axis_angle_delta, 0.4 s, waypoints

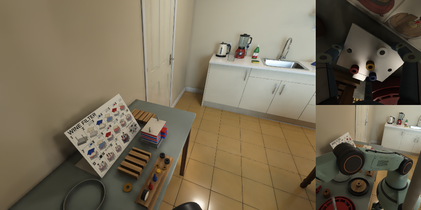R 441 490 892, 0 0 -100, 0 -100 0, 121, tips 0 -69 148, 58 31 148, -61 35 147. Base. Head -66 32. Camera 7 129 1578, 35 -77 -53, -91 -41 0

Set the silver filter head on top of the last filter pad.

position: 0.0 0.0 1.1; rotation: -0.43 0.90 -0.11 0.1; gripper: 10.6; thumb: 0.0 4.1 -0.3; index: -5.5 -2.5 -1.1; middle: 5.5 -3.3 -1.1
base: 0.0 0.0 0.0
head: 0.1 0.0
